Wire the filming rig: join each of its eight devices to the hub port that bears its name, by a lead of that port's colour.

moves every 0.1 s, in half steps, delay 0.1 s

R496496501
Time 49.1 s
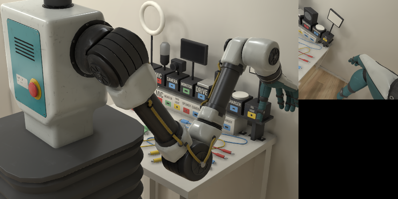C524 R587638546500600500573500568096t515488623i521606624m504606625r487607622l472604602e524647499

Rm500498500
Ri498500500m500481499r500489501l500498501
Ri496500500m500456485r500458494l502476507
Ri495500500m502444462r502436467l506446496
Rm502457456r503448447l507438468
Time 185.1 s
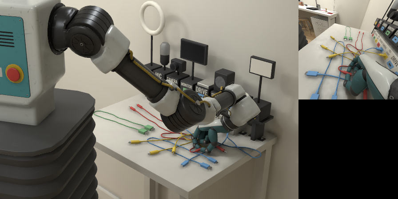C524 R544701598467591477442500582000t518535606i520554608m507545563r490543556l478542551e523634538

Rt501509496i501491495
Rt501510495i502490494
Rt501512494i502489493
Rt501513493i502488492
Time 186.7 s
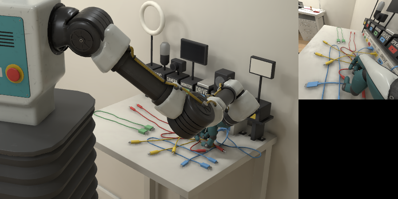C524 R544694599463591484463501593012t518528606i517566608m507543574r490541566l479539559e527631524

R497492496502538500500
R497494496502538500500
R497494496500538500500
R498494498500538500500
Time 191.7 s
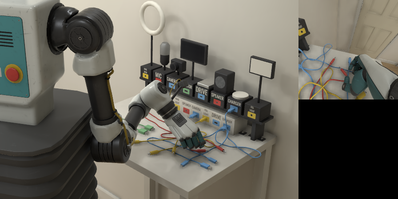C524 R540693596534591523558500418012t518528606i517566608m507543574r490541566l479539559e475659534

hold
hold
Rt500501500i500499500
R502500500500506500500t500502499i500498499m500500499
R508502498500512500500t500501500i500499500m499500500
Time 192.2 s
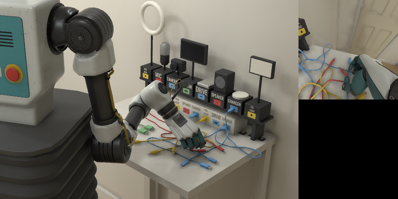C524 R541693596534591523557500418011t518528606i517566608m507543574r490541566l479539559e475659534

R512504500500518500500
R516508501500522500500
R519508502500524500500
R518508500500526500500
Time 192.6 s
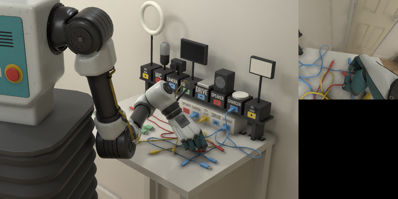C524 R544695595537591518545500411010t518529606i517565608m506543574r490541566l479539559e478658538

R516510501500524500500
R513514501500518500500
R504518499500510500500
R498522498
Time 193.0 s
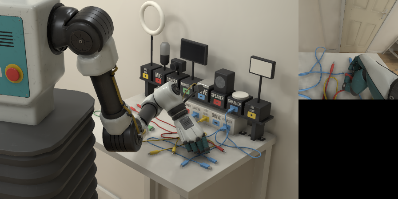C524 R548698595539591512531500405010t518529606i517565608m506543574r490541566l479539559e483656544

R489516498
R485508499
R487504499
Rt499499500
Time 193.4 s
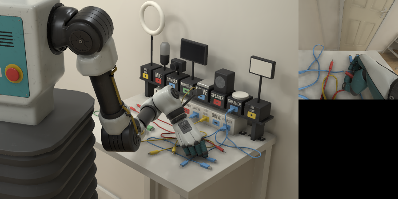C524 R546701595540591512530500405010t518529606i518565607m506543574r490541566l479539559e482656544

hold
hold
Rt498499501
R494502499498500502500r500499501
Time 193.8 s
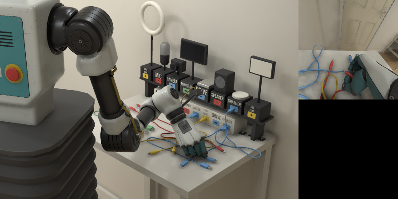C524 R546701595539591512530500405010t518529606i518565607m506543574r490541566l479539559e481656544

R490502500499500504500
R488502502498500509500
R486502503496498511500
R488500502496498509500i499500501r500501499
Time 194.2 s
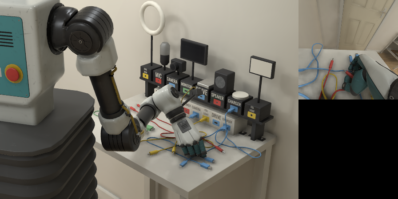C524 R545701595536593511530500405010t518529606i518565607m506543574r490540567l479539559e481656545

Rt497498501
R494502501500500502500
R496502501t498498501
hold
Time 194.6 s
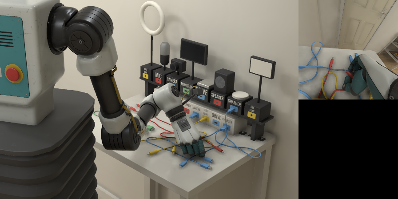C524 R544701596533594511531500405011t517529606i517565608m506543574r490540566l479539559e482656545

Rt499500501i500497500
Rt500504500i500495500
Rt501504500i501495500
Rt501504500i501494500
Ri501494500
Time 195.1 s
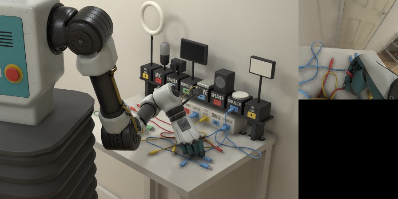C524 R544701596533594511531500405007t517531606i518563608m506543574r490540566l479539559e482656545

Rt500502500
Rt499497500i500494500
hold
Rt500497500i501494499
